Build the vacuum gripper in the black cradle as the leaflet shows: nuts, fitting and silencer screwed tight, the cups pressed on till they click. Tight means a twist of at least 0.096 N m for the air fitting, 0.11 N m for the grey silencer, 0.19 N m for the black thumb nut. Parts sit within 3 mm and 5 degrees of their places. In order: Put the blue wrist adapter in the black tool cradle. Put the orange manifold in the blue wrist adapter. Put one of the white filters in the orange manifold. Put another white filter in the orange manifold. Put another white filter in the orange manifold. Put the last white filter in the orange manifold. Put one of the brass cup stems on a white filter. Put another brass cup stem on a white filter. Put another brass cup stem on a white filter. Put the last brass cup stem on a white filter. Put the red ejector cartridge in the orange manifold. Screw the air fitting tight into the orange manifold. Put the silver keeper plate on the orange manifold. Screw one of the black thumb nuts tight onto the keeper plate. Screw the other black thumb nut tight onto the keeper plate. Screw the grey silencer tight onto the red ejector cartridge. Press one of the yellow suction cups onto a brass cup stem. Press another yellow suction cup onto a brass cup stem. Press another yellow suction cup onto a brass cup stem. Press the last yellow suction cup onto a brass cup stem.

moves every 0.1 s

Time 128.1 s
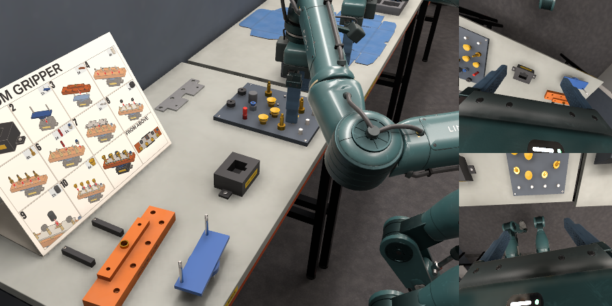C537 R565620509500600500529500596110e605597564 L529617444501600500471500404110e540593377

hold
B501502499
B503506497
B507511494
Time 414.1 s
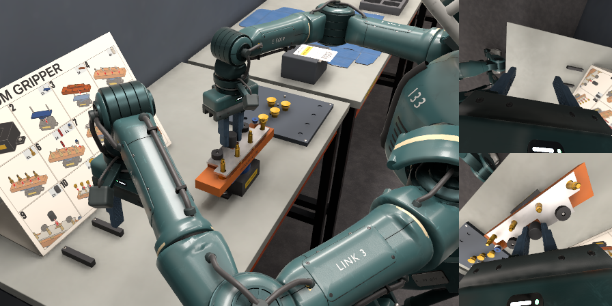C537 R498651464500600500416500446024e555604512 L464635379499600499412500548076e502602318

R500500500500561499500
R500500500500562500500
R500500500500562500500
R500500500500560500500
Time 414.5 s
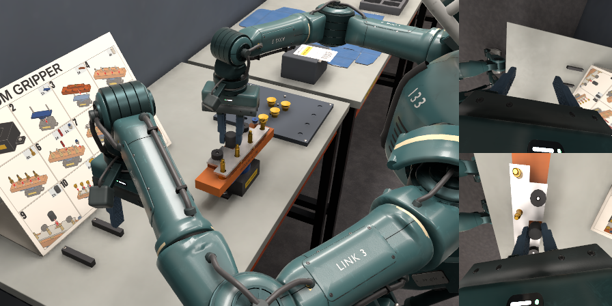C537 R498651464500600500405500532024e555605512 L464635379499600499412500548076e502602318

R500500500500541500500
R500500500500518500500
hold
hold
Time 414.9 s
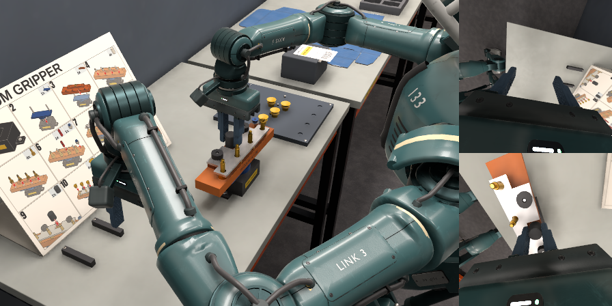C537 R498651464500600500417500555024e555605512 L464635379499600499412500548076e502602318

R500500500500500500515
R500500500500500500507
hold
hold
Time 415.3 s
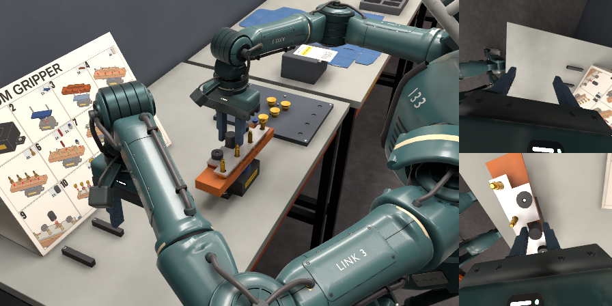C537 R498651464500600500417500555031e555605512 L464635379499600499412500548076e502602318

R500500500500498500500
R500500500500480500500
R500500500500457500500
R500500500500443500500
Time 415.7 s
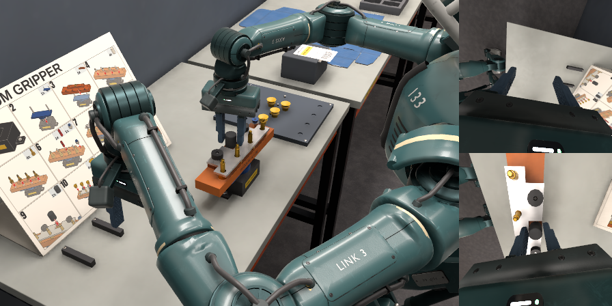C537 R498651464500600500402500518031e555605512 L464635379499600499412500548076e502602318

R500500500500439500500
R500499500500438500500
R500499500500438500500
R500500500500439500500
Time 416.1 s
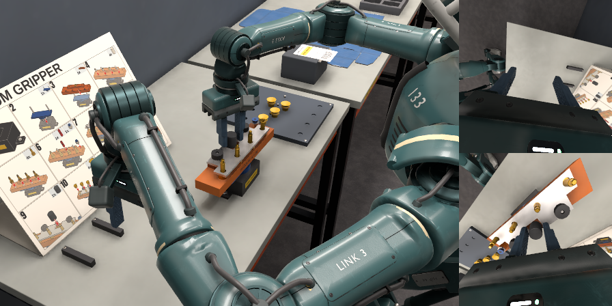C537 R498650464500600500424500435031e555604512 L464635379499600499412500548076e502602318

R500500500500439500500
R500500500500439500500
R500500500500439500500
R500500500500438500500
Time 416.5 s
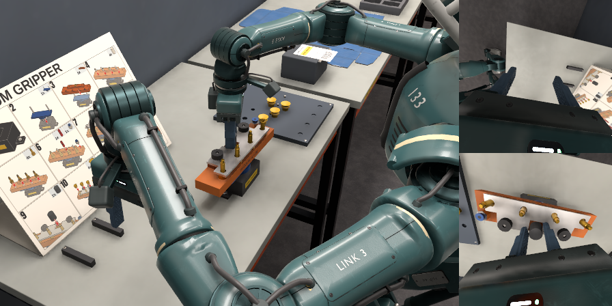C537 R498651464500600500502500400031e555604511 L464635379499600499412500548076e502602318

R500499500499438500500
R500499500499439500500
R500500500500439500500
R500500500500439500500
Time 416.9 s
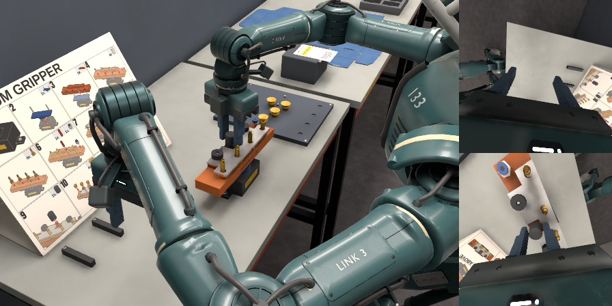C537 R498650464500600500579500438031e555604512 L464635379499600499412500548076e502602318

R500500500500439500500
R500500500500439500500
R500500500500438500500
R500500500500438500500
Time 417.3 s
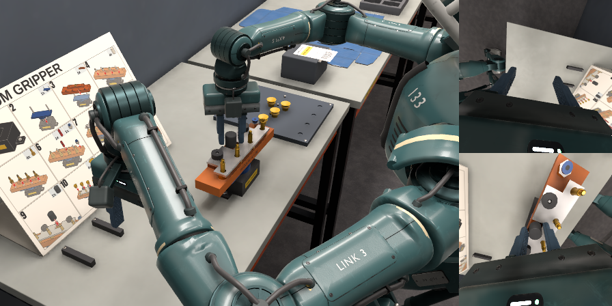C537 R498650464500600501597500522031e555603512 L464635379499600499412500548076e502602318

R500500500499439500500
R500500500500439500500
R500499500500439500500
R500499500500438500500
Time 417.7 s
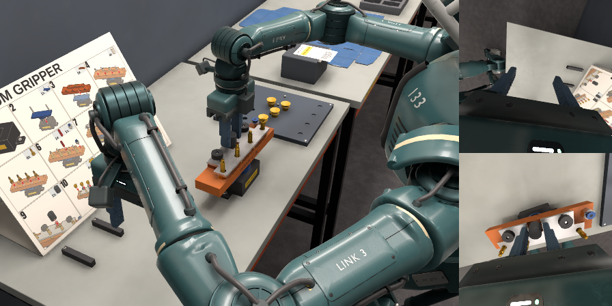C537 R498650464500600500545500589031e555603512 L464635379499600499412500548076e502602318

R500500500500439499500
R500500500500439500500
R500500499500440500489
R500500500500458500500
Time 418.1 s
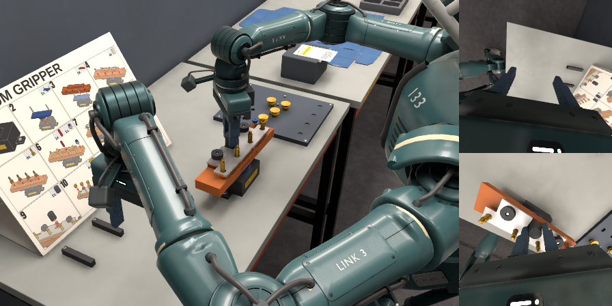C537 R498650464500600500462500592025e555603512 L464635379499600499412500548076e502602318

R500500500500482500500
hold
R500500500500502500500
R500500500500520500493
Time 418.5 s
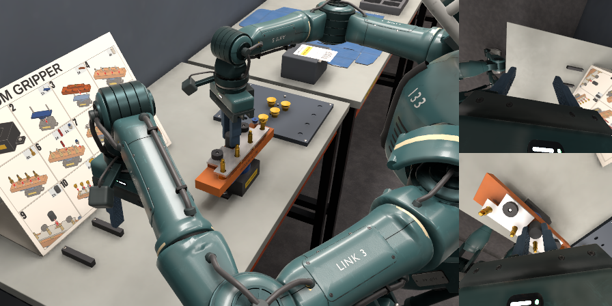C537 R498650464500600500458500591024e555603512 L464635379499600499412500548076e502602318

R500500500500543500504
R500500500500557500500
R500500500500561500500
R500500500500562500500
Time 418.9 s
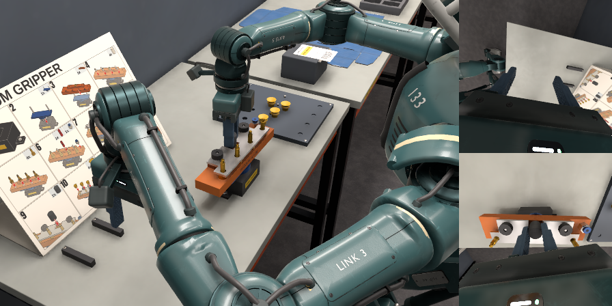C537 R498650464500600500537500593024e555603512 L464635379499600499412500548076e502602318

R500500500500562500500
R500500500500561500500
R500500501500561500500
R500500501500561500500
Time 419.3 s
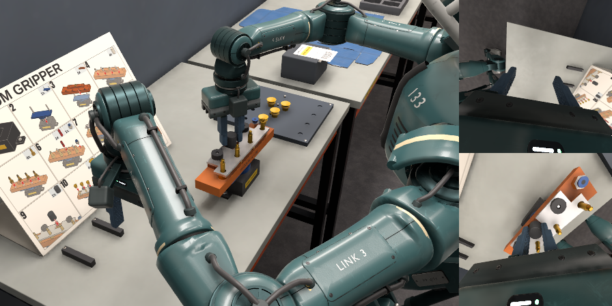C537 R498650464500600500595500530024e555603512 L464635379499600499412500548076e502602318

R500500501500562500500
R500500501500562500500
R500500501500561500500
R500500501500561500500
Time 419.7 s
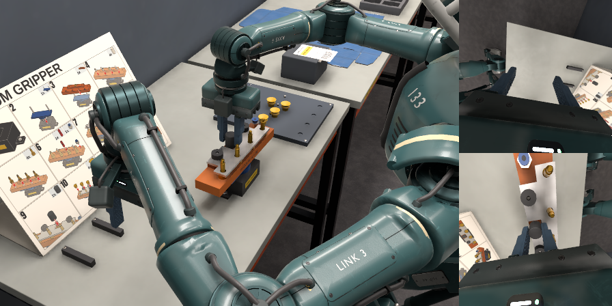C537 R498650464500600500584500445024e555604512 L464635379499600499412500548076e502602318

R500500501500562500500
R500500501500562500500
R501500501500561500500
R501500500500561500500
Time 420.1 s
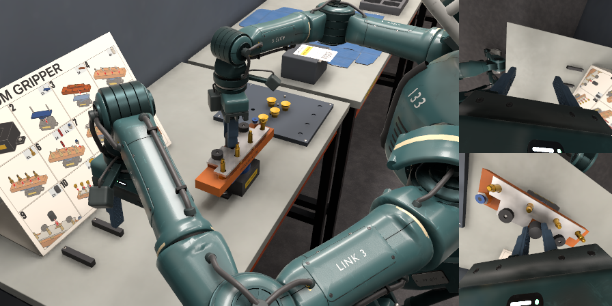C537 R498650464499600500511500401024e555604512 L464635379499600499412500548076e502602318

R501500500500562499500
R500500500500562499500
R501500500500561499500
R501500500500561500500
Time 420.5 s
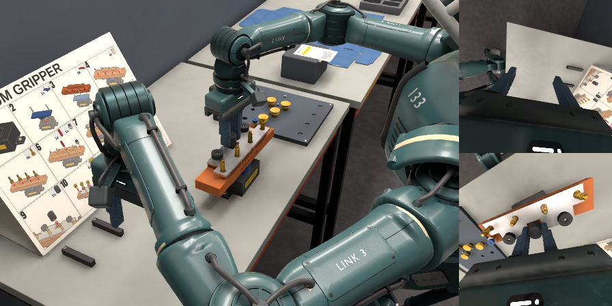C537 R498650464500600500430500429024e555604512 L464635379499600499412500548076e502602318

R501500500500561500500
R500500500500561499500
R500500500500561499500
R500500500500562500500
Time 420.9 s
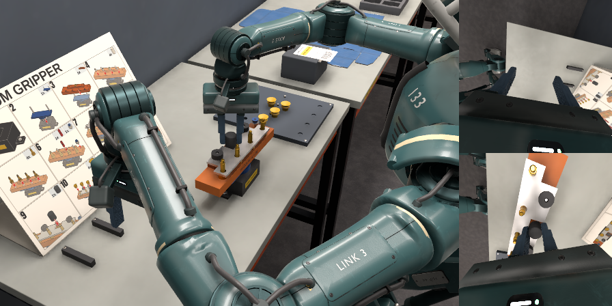C537 R498650464500600500400500509024e555604512 L464635379499600499412500548076e502602318

R500500500500560500500
R500500500500541500500
R500500500500518500500
hold
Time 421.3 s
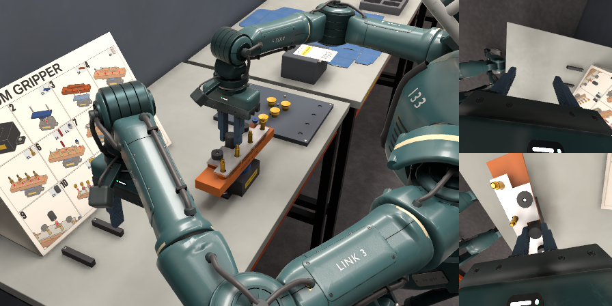C537 R498650464500600500416500555024e555604512 L464635379499600499412500548076e502602318

hold
R500500500500500500515
R500500500500500500506
hold
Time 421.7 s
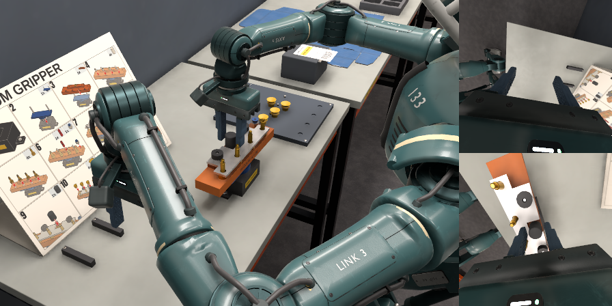C537 R498650464500600500416500555032e555604512 L464635379499600499412500548076e502602318

hold
R500500500500498500500
R500500500500480500500
R500500500500457500500
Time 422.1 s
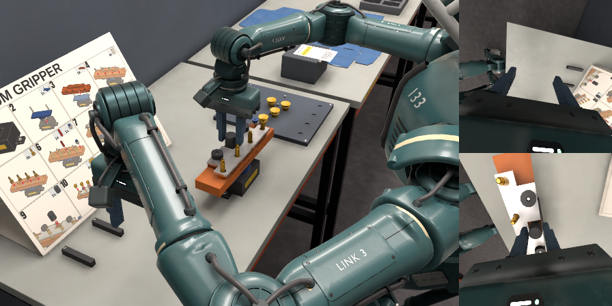C537 R498650464500600500407500538030e555604512 L464635379499600499412500548076e502602318

R500500500500444500500
R500500500500440500500
R500500500500440500500
R500500500500440500500
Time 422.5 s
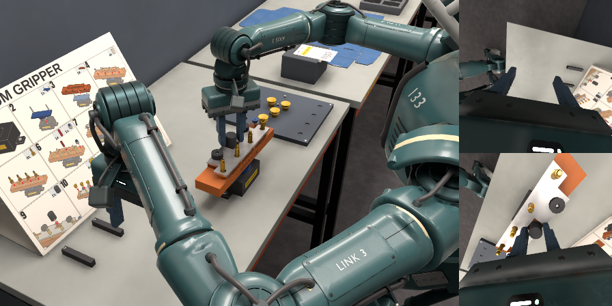C537 R498650464500600500411500455030e555604512 L464635379499600499412500548076e502602318

R500500500500440500500
R500500500500439500500
R500500500500439500500
R500500500500440500500
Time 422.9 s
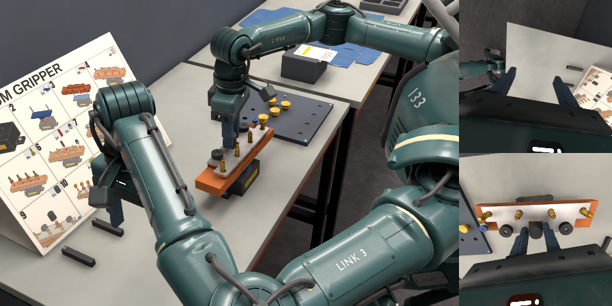C537 R498650464500600500478500403030e555604512 L464635379499600499412500548076e502602318

R500500499500440500500
R500500499500441500470
R500500500500459500500
R500500500500482500500
